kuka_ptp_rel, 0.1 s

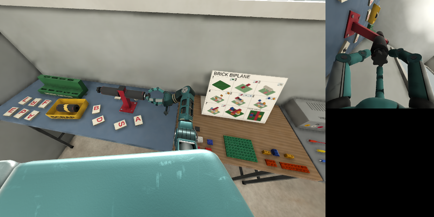R joints -76 46 58 51 -100 -78, -14 572 146, -97 25 0, 1 2 100, 50, tips 0 -33 152, 28 16 152, -29 17 152. Torso joints 565. Base. Head 86 52. Camera 35 76 653, 4 61 -79, 100 -7 0

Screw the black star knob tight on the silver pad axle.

PTP_REL {A1 0.01, A2 -3.27, A3 4.72, A4 0.62, A5 7.24, A6 -8.73}
GRIP(51.7)
